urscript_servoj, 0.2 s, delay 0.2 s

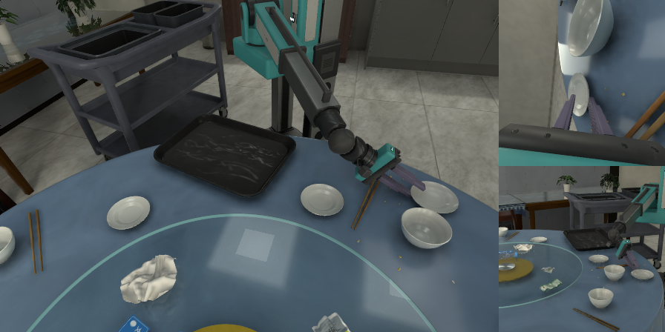R joints -78 78 277 61 -57 6, 52 922 30, -62 60 -51, 37 -36 -86, 32. Torso joints 570. Camera 725 1241 678, -31 -68 -67, -89 45 -5
servoj([-1.3544, 1.3661, 0.277, 1.0565, -0.9941, 0.1091])
rq_move(191)
set_torso([0.570])

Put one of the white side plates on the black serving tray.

rq_move(255)
